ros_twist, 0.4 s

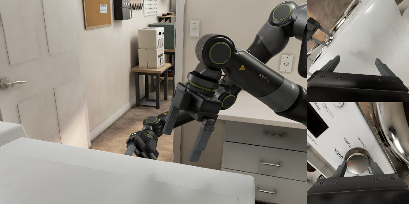R 712 -210 898, 68 69 -26, -52 19 -83, 65. L 679 2 1085, 32 -8 -95, 4 100 -7, 110. Camera 972 467 1373, -42 -85 -33, -90 44 -1

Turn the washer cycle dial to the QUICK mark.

right_twist: {linear: {x: 0.000, y: 0.000, z: 0.000}, angular: {x: 0.02, y: 0.00, z: 0.01}}
right_gripper: {position: 0.085}
left_twist: {linear: {x: 0.000, y: 0.000, z: 0.000}, angular: {x: 0.00, y: 0.00, z: 0.00}}
left_gripper: {position: 0.110}
